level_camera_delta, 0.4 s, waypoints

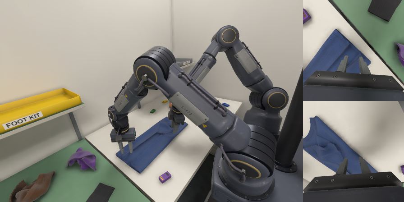R 83 475 656, -18 98 12, 14 14 -98, 36. L -172 495 534, 0 100 0, -100 0 3, 33. Base. Camera 563, -4 41 91, 100 9 0

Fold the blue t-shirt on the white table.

R444496450500549518500 L479497525500449500503 B500500500
